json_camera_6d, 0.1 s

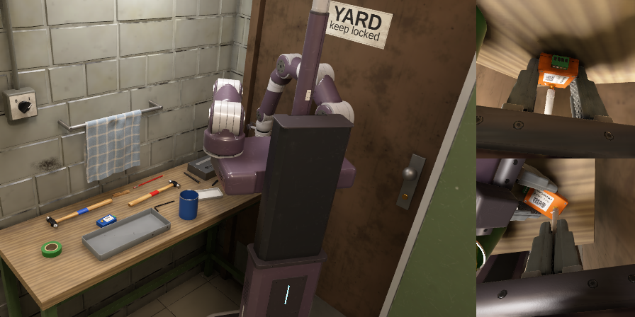R 91 9 1952, -11 88 47, 66 -29 69, 7. L 49 80 1988, 55 71 43, -7 -47 88, 39. Base. Camera 1011, 11 -88 -47
{"right": {"position": [0.091, 0.009, 1.952], "rotation": [-0.742, -0.389, 0.546, 0.661, -0.288, 0.693], "gripper": 0.007}, "left": {"position": [0.049, 0.080, 1.988], "rotation": [-0.829, 0.516, 0.213, -0.068, -0.472, 0.879], "gripper": 0.039}, "base": [0.000, 0.000, 0.000]}

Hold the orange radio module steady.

{"right": {"position": [0.091, 0.009, 1.952], "rotation": [-0.770, -0.375, 0.516, 0.628, -0.303, 0.717], "gripper": 0.021}, "left": {"position": [0.049, 0.081, 1.988], "rotation": [-0.828, 0.521, 0.208, -0.071, -0.465, 0.883], "gripper": 0.029}, "base": [0.000, 0.000, 0.000]}
